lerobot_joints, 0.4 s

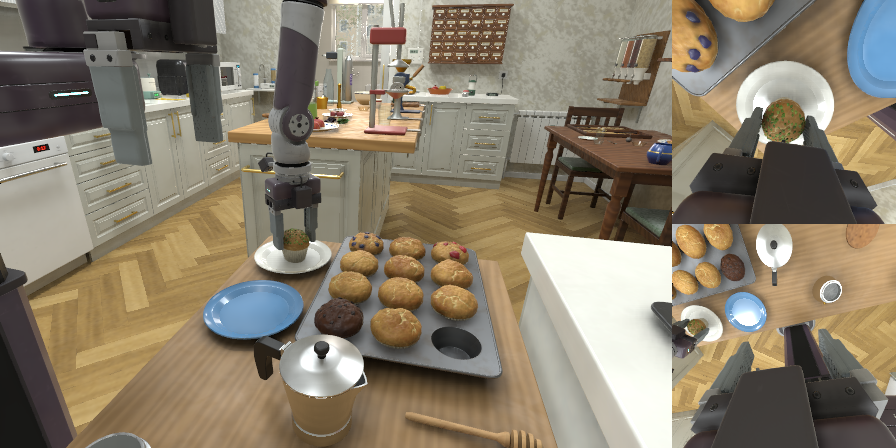R joints -48 14 22 113 0 31 48, 281 57 304, 0 0 -100, 0 -100 0, 94. L joints 45 51 39 99 2 -9 -88, 255 386 50, 0 0 -100, -67 -75 0, 59. Torso joints 909. Camera 526 -238 370, -26 88 -39, 96 29 1
{"right_j1.pos": -47.9, "right_j2.pos": 14.2, "right_j3.pos": 22.3, "right_j4.pos": 112.9, "right_j5.pos": -0.1, "right_j6.pos": 30.6, "right_j7.pos": 48.0, "right_grip.pos": 100, "left_j1.pos": 45.0, "left_j2.pos": 50.9, "left_j3.pos": 39.1, "left_j4.pos": 98.5, "left_j5.pos": 1.8, "left_j6.pos": -8.6, "left_j7.pos": -88.4, "left_grip.pos": 63, "t1.pos": 908.8}

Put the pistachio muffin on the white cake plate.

{"right_j1.pos": -48.0, "right_j2.pos": 14.2, "right_j3.pos": 22.3, "right_j4.pos": 112.8, "right_j5.pos": -0.1, "right_j6.pos": 30.6, "right_j7.pos": 48.0, "right_grip.pos": 100, "left_j1.pos": 45.1, "left_j2.pos": 51.0, "left_j3.pos": 39.0, "left_j4.pos": 98.4, "left_j5.pos": 1.7, "left_j6.pos": -8.4, "left_j7.pos": -88.5, "left_grip.pos": 92, "t1.pos": 908.8}
